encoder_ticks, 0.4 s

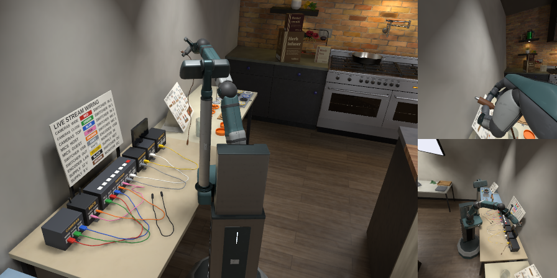R joints -22 19 50 45 54, 670 290 1498, 36 67 -65, 93 -32 19, 1, tips 18 34 106, 19 56 108, 6 45 63. Torso joints 647. Base. Camera -1432 241 2043, 88 -5 -48, -4 -100 3
1794,2263,2619,2555,2662,1,18,34,106,19,56,108,6,45,63,647,0,0,2048

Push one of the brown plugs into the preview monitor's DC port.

1849,2221,2704,2667,2682,0,19,47,99,21,43,99,6,45,63,647,0,0,2048
